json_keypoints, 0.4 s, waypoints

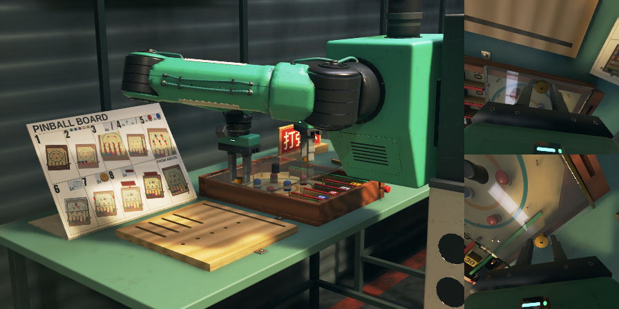R 492 -260 58, 0 0 -100, 86 -51 0, 36. L 497 46 57, 0 0 -100, 100 4 0, 36. Base. Camera -605 1283 519, 66 -72 -23, -74 -67 -2
{"right": {"points": [491.9, -260.0, 178.3, 467.6, -245.7, 58.3, 515.6, -274.4, 58.2]}, "left": {"points": [497.4, 45.9, 177.0, 525.3, 47.0, 57.0, 469.2, 45.0, 57.1]}, "base": [0.0, 0.0, 0.000]}

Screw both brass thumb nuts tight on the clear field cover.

{"right": {"points": [492.2, -260.4, 178.5, 467.0, -272.6, 58.5, 517.3, -248.2, 58.4]}, "left": {"points": [497.6, 45.4, 176.9, 511.9, 69.5, 56.9, 482.7, 21.6, 56.9]}, "base": [0.0, -0.1, 0.000]}
